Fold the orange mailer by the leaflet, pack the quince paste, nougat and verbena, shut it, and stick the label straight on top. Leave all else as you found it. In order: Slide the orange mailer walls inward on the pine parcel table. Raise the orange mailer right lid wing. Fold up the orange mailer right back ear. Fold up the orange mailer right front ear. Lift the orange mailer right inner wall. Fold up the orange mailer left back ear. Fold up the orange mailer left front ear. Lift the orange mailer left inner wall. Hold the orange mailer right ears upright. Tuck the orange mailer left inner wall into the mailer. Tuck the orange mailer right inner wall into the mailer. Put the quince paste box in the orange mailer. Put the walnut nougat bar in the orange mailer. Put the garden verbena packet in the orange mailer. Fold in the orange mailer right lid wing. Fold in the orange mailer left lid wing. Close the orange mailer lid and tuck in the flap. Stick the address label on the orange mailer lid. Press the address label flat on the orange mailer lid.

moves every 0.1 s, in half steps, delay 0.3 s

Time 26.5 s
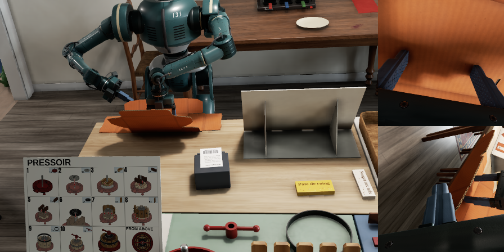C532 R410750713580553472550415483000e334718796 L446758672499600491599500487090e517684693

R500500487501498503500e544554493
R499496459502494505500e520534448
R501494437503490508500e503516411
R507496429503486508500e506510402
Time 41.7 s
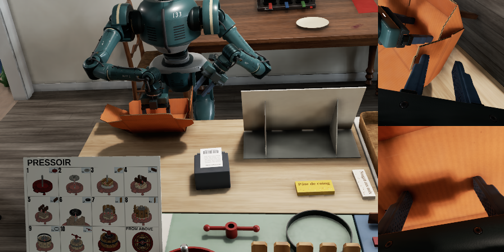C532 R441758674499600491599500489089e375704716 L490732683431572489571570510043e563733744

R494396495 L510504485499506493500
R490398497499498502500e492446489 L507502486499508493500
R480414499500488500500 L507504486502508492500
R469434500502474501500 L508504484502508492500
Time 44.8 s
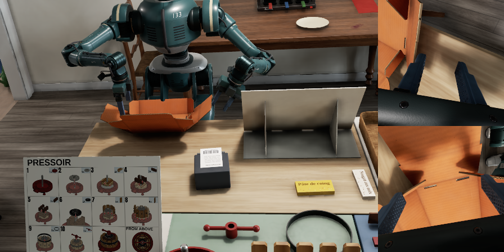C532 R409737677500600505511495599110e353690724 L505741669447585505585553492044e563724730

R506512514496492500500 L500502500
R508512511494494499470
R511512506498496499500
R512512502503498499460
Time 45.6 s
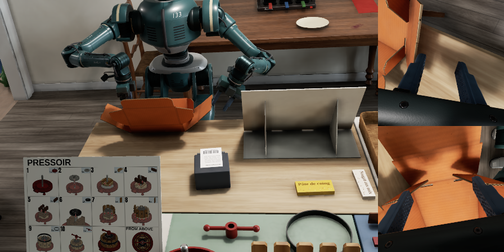C532 R412739679500600499507501600077e352692725 L505741669447585505584553492044e563724730

R514518498503502499500
R512518499500504500461
R510520498500504500500
R509520500
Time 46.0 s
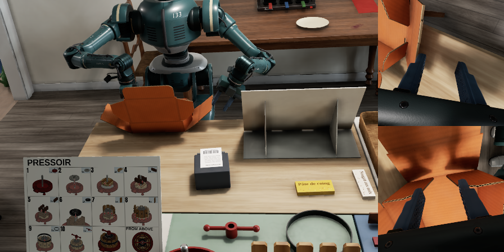C532 R415741678500600500507500600040e355693723 L505741669447585505585553492044e563724730

R504520500500502500500
R503518499
R502516501
hold
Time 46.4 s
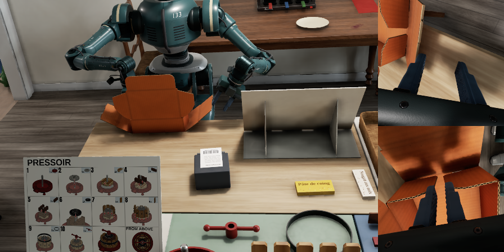C532 R417744678500600500510500600010e356694723 L505741669447585505585553492044e563724730

hold
L504508500500500504500
L504512502
L486492502500500496500
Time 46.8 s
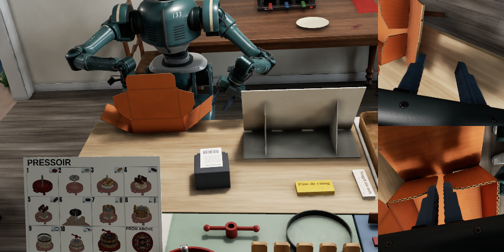C532 R417744678500600499510501599009e356695723 L505741669447585505584553492044e563724730

L465468502499500484500e497470467
L456458502499500477500e494458454
L457460505498498474500e490454450
L453462505499500472500e482450443
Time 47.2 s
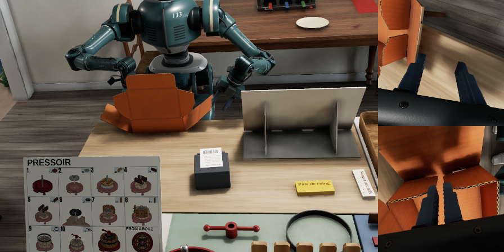C532 R417744678500600499510501599009e356695723 L502739670451587505586550491044e563721728

L452464502498500470500e471444438
L452470502497500467500e462442438
L453478503497500467500e458442442
L455484504498500470500e451448447
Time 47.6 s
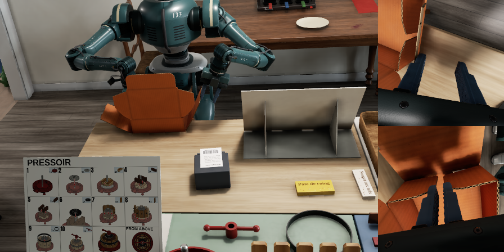C532 R417744678500600499510501599009e356695723 L493732671468595503594532491044e560713719

L458490503499500472503e449454455
L458500503499500479500e455462465
L460510504499500488504e465476477
L462520503e476482485
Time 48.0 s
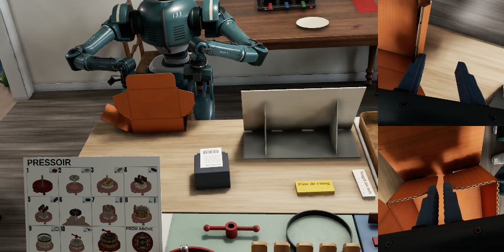C532 R417744678500600499510501599009e356695723 L482727672495600500599505491044e548699703

L465526502500500500508e485484490
L470532500e484490492
L473536500e489492494
L482540500e492504498
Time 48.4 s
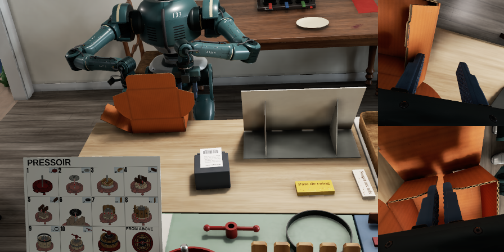C532 R417744678500600499510501599009e356695723 L475729673500600500600500491052e543694700

L489544499497500501500e495516502
L495546493484500501500e508518506
L496544487468500501496
L497540480461500502500
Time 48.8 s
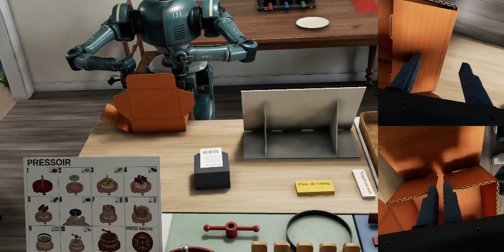C532 R417744678500600499510501599009e356695723 L470737673500600500600500491056e540693699

L499538477460500504495
L499540475460500504500
L500536470461500502494
L499536472468498501500
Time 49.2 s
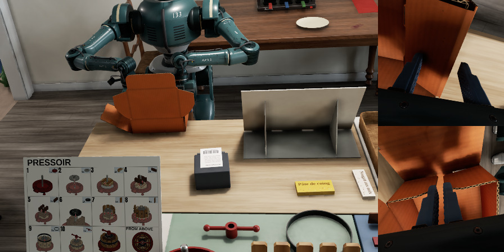C532 R417744678500600499510501599009e356695723 L468746670497596472600500490047e544698701

L499534477474498502460
L502520488484500501500
L506506497
L512502495
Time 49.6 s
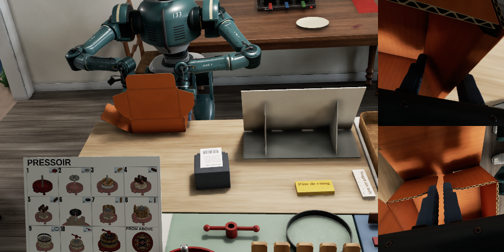C532 R417744678500600499510501599009e356695723 L468754665495586449600500491033e545703703

L511504497
L505502498
R497514501 L506502497501498498497
L506512497
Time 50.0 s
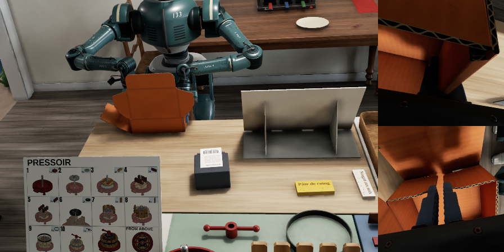C532 R417744678500600499510501599009e356695723 L469754664494584447599501490009e547704704

L506522497
L506534497
L508544497501498498508e500510504
L507542499504498497500
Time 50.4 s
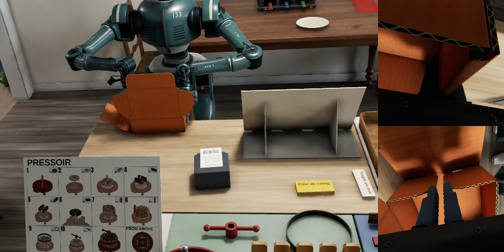C532 R417744678500600499510501599009e356695723 L469754664494584447599501490009e547704704

hold
hold
L507528495
hold
